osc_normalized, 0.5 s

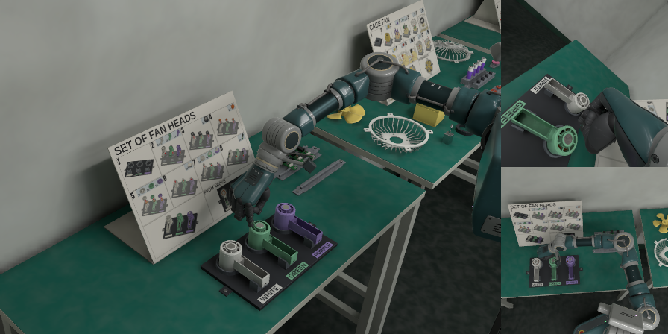R 580 134 105, 1 0 -100, 34 94 0, 0, tips 21 44 80, 17 48 125, 6 44 74, -10 40 66, -22 38 60. Base. Camera 241 1186 1035, 26 -78 -57, -93 -36 7

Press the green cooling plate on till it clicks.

[-0.062, -0.179, -0.121, 0.000, 0.000, 0.000, 1.00, 0.000, 0.000, 0.000, -0.002, -0.009, -0.001, 0.000, 0.000, 0.000, 0.000, 0.000, 0.000, 0.000, 0.000, 0.000, 0.000, 0.000, 0.000]
